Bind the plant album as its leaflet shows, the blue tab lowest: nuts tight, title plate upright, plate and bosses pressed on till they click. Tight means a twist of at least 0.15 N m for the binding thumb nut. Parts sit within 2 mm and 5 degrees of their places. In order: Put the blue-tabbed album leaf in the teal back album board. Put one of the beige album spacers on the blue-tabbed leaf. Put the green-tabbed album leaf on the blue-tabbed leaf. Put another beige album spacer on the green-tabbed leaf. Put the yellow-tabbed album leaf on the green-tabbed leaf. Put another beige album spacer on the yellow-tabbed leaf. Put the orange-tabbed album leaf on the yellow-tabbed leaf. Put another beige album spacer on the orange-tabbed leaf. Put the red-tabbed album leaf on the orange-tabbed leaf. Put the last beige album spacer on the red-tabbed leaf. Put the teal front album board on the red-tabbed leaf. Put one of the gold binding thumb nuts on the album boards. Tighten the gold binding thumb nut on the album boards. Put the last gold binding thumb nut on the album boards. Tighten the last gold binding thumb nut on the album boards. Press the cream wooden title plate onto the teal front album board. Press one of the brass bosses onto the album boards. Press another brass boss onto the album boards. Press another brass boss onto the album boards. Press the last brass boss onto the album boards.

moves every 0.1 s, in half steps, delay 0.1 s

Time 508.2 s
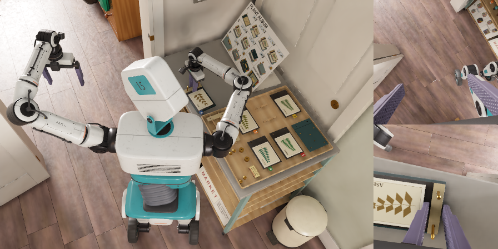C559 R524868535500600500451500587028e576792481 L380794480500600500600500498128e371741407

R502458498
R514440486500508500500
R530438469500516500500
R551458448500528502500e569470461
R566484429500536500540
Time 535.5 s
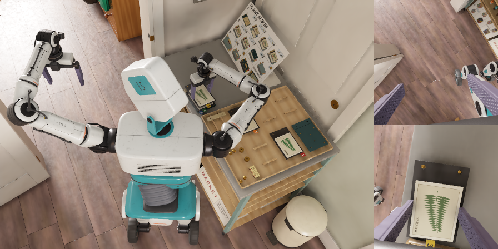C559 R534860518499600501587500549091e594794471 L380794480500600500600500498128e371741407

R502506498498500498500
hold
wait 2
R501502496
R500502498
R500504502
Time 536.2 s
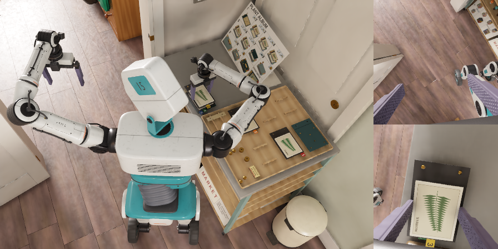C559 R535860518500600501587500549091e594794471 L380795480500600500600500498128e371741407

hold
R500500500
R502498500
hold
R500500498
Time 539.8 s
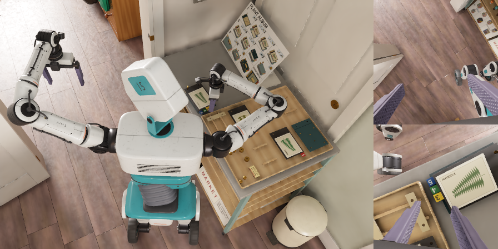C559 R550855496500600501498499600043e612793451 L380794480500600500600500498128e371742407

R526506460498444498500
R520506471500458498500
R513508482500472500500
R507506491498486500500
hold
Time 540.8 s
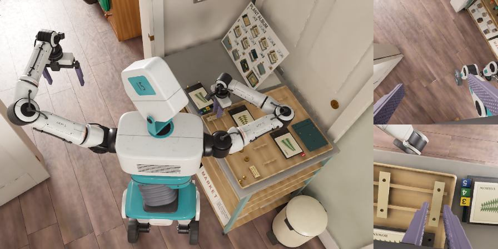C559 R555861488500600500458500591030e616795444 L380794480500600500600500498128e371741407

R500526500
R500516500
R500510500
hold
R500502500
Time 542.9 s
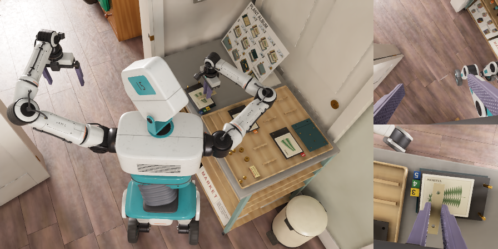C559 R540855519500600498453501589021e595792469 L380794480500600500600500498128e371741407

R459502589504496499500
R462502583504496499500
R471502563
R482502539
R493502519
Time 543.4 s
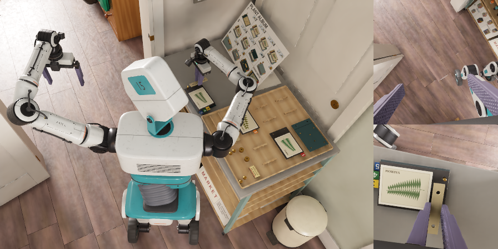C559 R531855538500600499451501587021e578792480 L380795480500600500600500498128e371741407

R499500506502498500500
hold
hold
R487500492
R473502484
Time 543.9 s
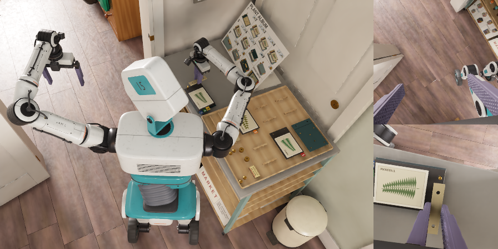C559 R530855538500600500450500587021e577792480 L380794480500600500600500498128e371741407

R471504482
R480506487
R489508494
R498512498
R500520500
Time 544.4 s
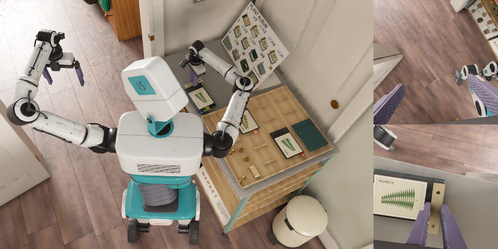C559 R525857535500600500450500587021e576793481 L380795480500600500600500498128e371741407

R500526500
R500520500
R500508500
hold
hold
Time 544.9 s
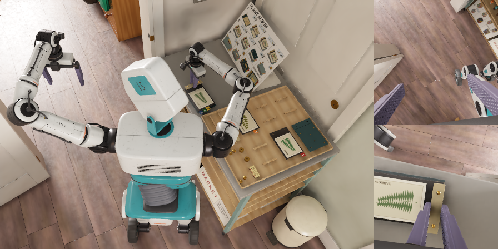C559 R525860535500600500450500587021e577794480 L380794480500600500600500498128e371741407

R502504500
R500496498
R500496500
R499498504
hold
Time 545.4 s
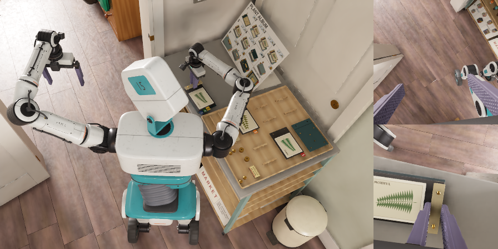C559 R525861535500600500450500587021e576795481 L380794480500600500600500498128e371741407

R500500500
R502500500
hold
R500500500
R498500498
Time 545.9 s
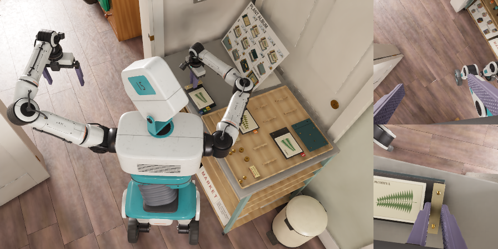C559 R525861535500600500451500587021e576795481 L380795480500600500600500498128e371741407

hold
R500502500
R502506500
R502508500
hold
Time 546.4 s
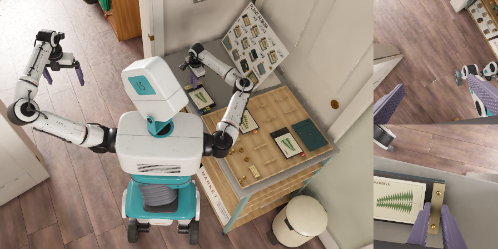C559 R525862535500600500451500587021e577795480 L380795480500600500600500498128e371741407

R500502500
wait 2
R500512500
R500522500
R500518500
R500508500500500500510
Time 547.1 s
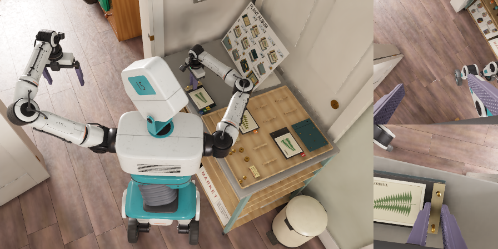C559 R525865535500600500451500587021e576797481 L380795480500600500600500498128e371741407

R500504500500500500508
hold
hold
hold
hold
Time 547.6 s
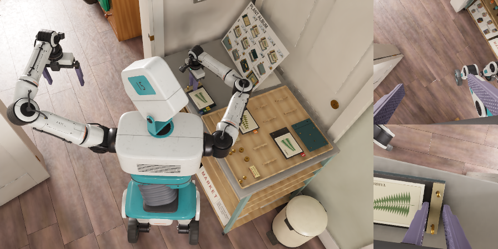C559 R525865535501600500451500587029e576797481 L380795480500600500600500498128e371741407

R500484500
R504464497500504502500
R524452482500518502500
R547456464500534500500
R568472453500548500500
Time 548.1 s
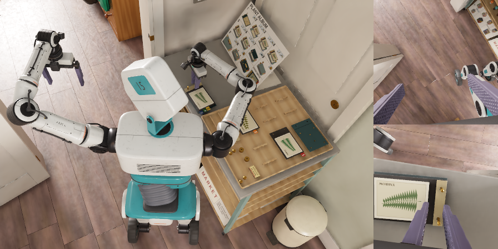C559 R530856531500600501463499593029e583793477 L380795480500600500600500498128e371741407

R581490445498558500540
R584500439498562500540
R584500439498562500540
R584500439498562500540e569496433
R584502439498562500540e564494427
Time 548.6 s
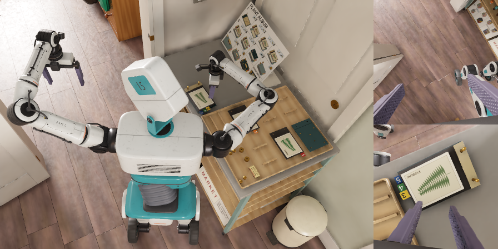C559 R553855515500600501520499598072e605792461 L380795480500600500600500498128e371741407

R584500439498562500529
R584500441498562500500
R584500441498562500500
R584502441498562498500
R580504441498560498500
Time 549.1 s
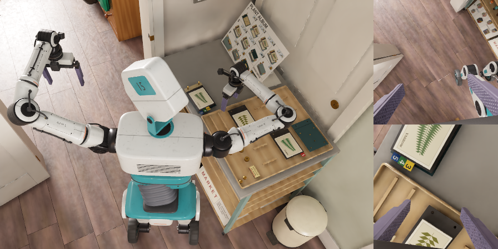C559 R576855499500600501572500570101e619794437 L380794480500600500600500498128e371742407

R573504446498554500500
R555506461500540500500
R535506476500524498500
R517504489498512498500
R506502497
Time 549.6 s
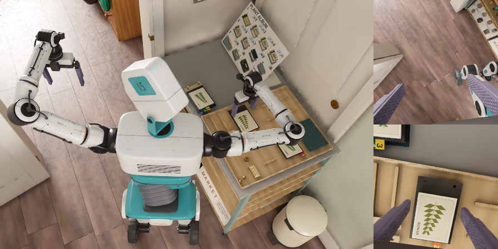C559 R589856489500600500590500543101e624795423 L380795480500600500600500498128e371742407

hold
R500500500
R500502500
R500514500
R500528500
R502534500
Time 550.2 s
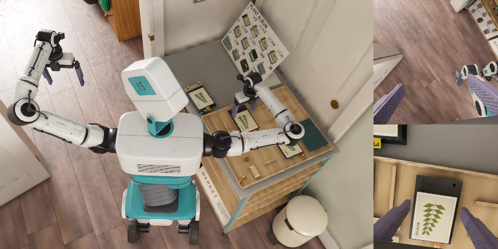C559 R589860489500600500591500543101e624795423 L380795480500600500600500498128e371742407

R500532500
R500524500
R500518500
R500510500
R500504500
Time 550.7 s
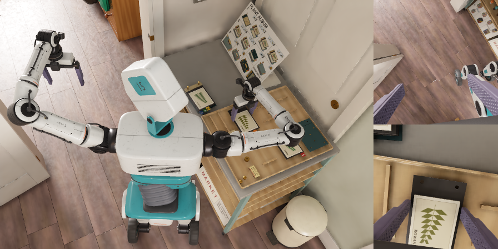C559 R589866489500600500591500543101e624796423 L380794480500600500600500498128e371742407

R500502500
R500502500500502500481
R500500500
hold
hold
hold
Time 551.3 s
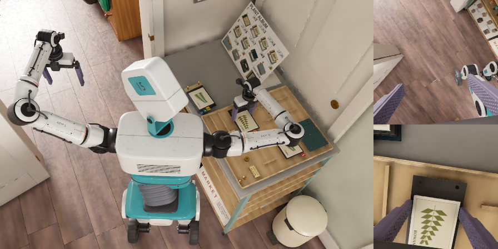C559 R589866489500600500591500542091e624796423 L380795480500600500600500498128e371742407

hold
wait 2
R500480500
R492458503
R463448520500498500500e491486536
R431452539500496500500e482484569
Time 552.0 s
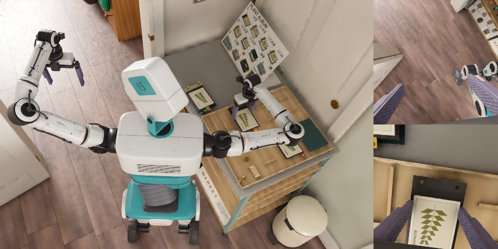C559 R586859491500600500591500542091e623795426 L380794480500600500600500498128e371741407

R413472550500496500500e473484587
R405490551500496500500
R403498553500496500500
R403500553500496502500
R401500556502494502500
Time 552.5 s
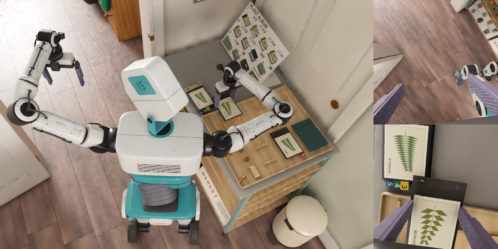C559 R560855505500600499589500546091e612792451 L380795480500600500600500498128e371741407

R403500553
R407500551502496500500
R412500548502496500500
R433500539
R457500525502498502500
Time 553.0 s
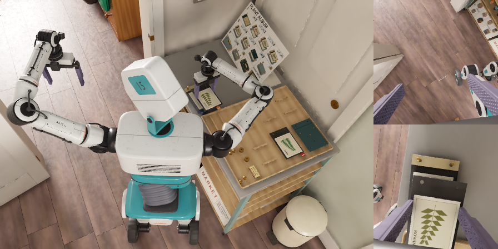C559 R536855518501600500587499549091e594792471 L380795480500600500600500498128e371741407

R479498511
hold
hold
R502500500
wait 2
R494500511
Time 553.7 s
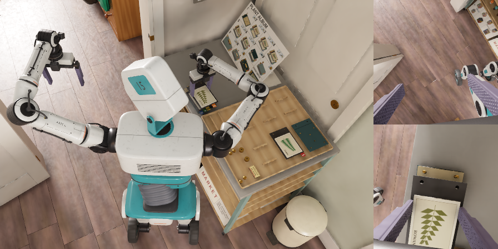C559 R534855520500600501587500549091e592792472 L380794480500600500600500498128e371741407

R489500522498498500500
R489502520
R492506515
R497508509502500500500
R498512502
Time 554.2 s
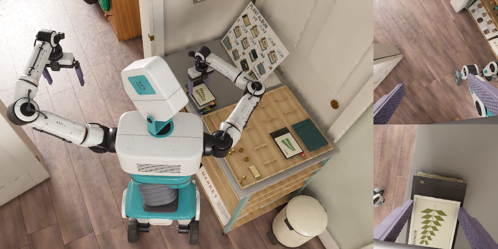C559 R531856524500600500587500550091e588792475 L380795480500600500600500498128e371741407

R500520500
R500526500
R500518500
R500506500
hold
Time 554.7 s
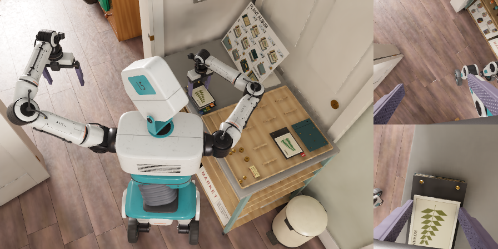C559 R531860524500600500586500550091e588794475 L380794480500600500600500498128e371741407

hold
R500512500
R500520500e500504502
R500516500
R500506500500500500511
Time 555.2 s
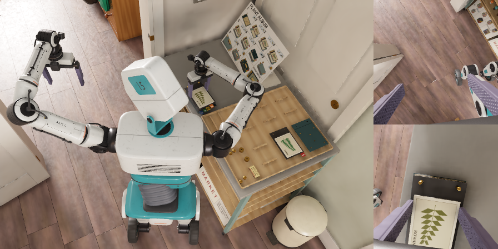C559 R531863524500600500586500550091e588795475 L380794480500600500600500498128e371741407

hold
hold
hold
hold
hold
hold
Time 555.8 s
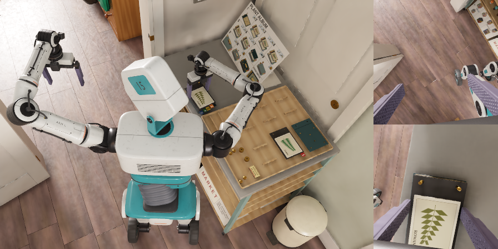C559 R531863524500600500586500550102e588795475 L380795480500600500600500498128e371741407

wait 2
R500490500
R500478500
R500462500
R500454500
R500460500
R500474500
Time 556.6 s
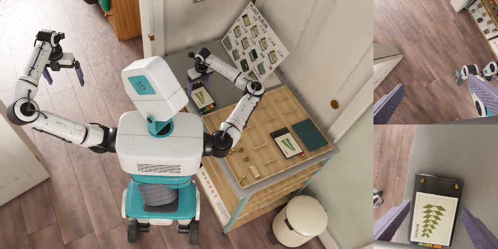C559 R531855524500600500587500550102e588791475 L380794480500600500600500498128e371741407

R500488500
R500496500
hold
hold
B496500504
B487500517
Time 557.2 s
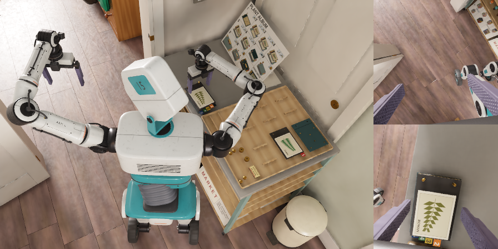C559 R531853524500600500586500550102e588791474 L380795480500600500600500498128e371741406

B475499534
R495496497 L497498492 B464498550
B456498560
B453498563
R500500500 B455498561
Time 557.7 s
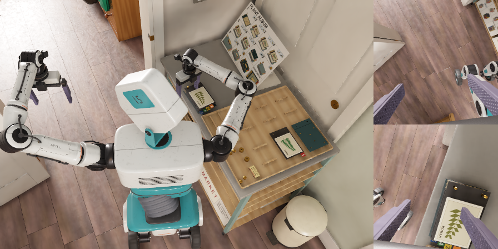C559 R510853512500600500577500564102e572791472 L368795443500600500599500515128e373741364

B461498554
B471498541
B483499524
R503504504 L501502506
R503502504 L501502508
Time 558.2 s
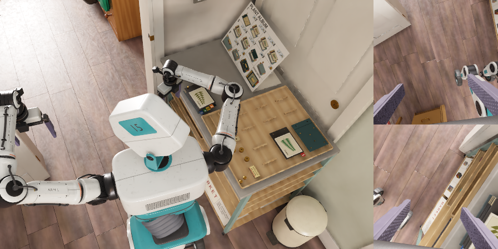C559 R493852498500600500566500575102e562791469 L364794407500600501595500530128e379741335

hold
hold
hold
R500500500
hold
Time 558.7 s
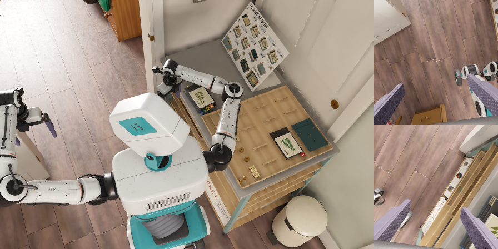C559 R494852499500600500566500575102e563791469 L364795409500600500595500530128e378741337

hold
R515508490500494500460
R533514479500486500460
R561514464500474500460
R582508451500466500500
R590502442498462500460
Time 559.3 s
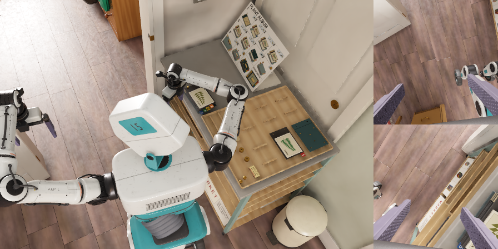C559 R503855493500600501555499584089e577792465 L364795409500600500595500530128e378741337

R590500442498460498460
R592500441498460498468
R592500441498460498500
R592500441498460498500
R592500441498460498500
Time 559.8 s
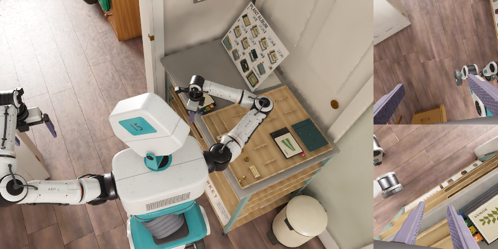C559 R528855477500600501520499598030e601794448 L364795409500600500595500530128e378741337

R592500441498460500500
R592500441498460500500
R592500441498460498500
R592502443498462498500
R588504444500462498500
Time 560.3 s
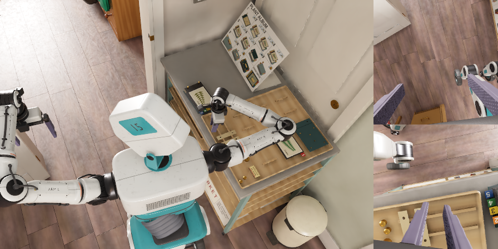C559 R554855461499600501482499598030e619794417 L364795409500600500595500530128e378741337

R583506447500464498500e526508383
R563508462498474498500e515508413
R539508476498484498500e506504446
R517506489e503500477
R506502497e501500496
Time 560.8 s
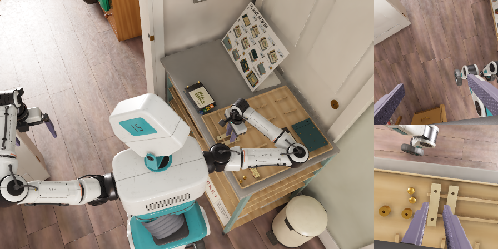C559 R571857450500600500459499591030e623796396 L364795409500600500595500530128e379741337

Re500500502
R500500502500500500500
hold
R500502500
R502514502
R505528503
